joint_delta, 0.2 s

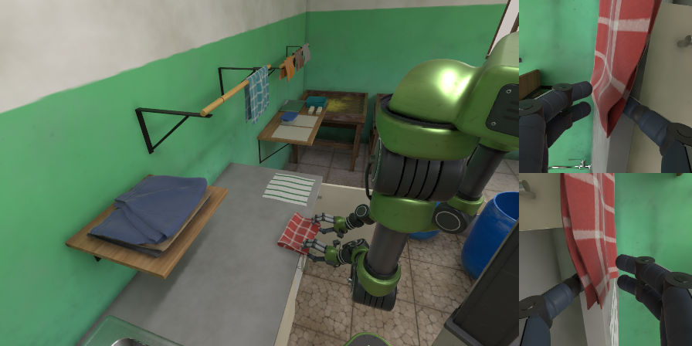R joints -4 -5 67 50 -35 -74, 530 -57 921, 74 67 -10, 7 6 100, 21, tips 0 -20 145, 12 19 147, -12 19 147. L joints -54 -3 65 -51 -65 106, 448 83 921, 88 47 -9, -8 -4 -100, 26, tips 0 21 146, 12 -21 146, -12 -22 146. Torso joints 843. Base. Camera -87 647 1838, 69 -46 -56, -58 -81 -5

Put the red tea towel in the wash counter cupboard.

R500503492506504492492t500507498i500494498m500495498 L500504489498505506491t500495500i500505500m500505500 B500500500
